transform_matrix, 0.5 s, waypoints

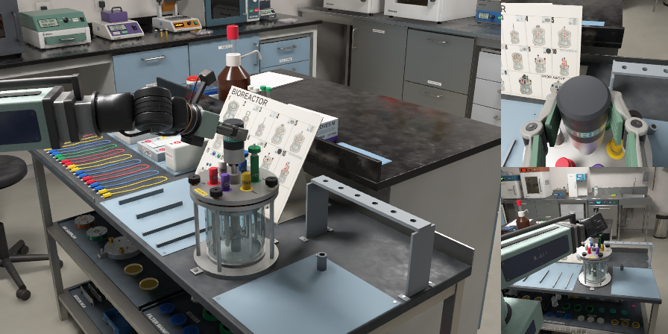R 660 -227 1095, 89 17 -42, 19 -98 -1, 45. Base. Camera -18 -1214 1501, 55 75 -38, 80 -60 -2
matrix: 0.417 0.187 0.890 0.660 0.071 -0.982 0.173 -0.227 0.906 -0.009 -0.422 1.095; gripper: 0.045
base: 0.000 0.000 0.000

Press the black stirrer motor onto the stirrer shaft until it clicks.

matrix: 0.411 0.186 0.892 0.660 0.077 -0.983 0.169 -0.225 0.908 -0.001 -0.418 1.084; gripper: 0.035
